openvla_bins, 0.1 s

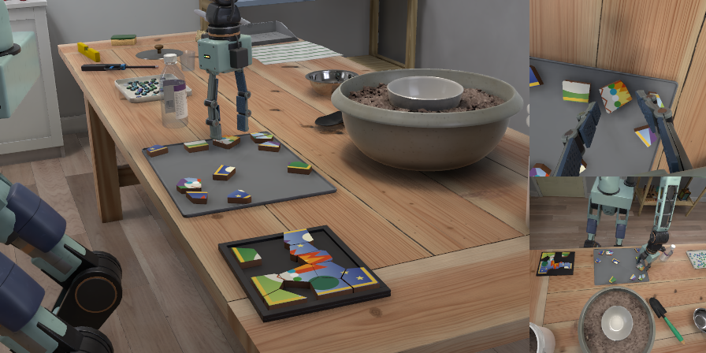R -73 -106 1544, 3 93 36, 71 -28 65, 62. Base. Camera 510, -3 -93 -37

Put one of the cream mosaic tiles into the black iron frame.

128 130 129 128 128 128 115 128 128 128
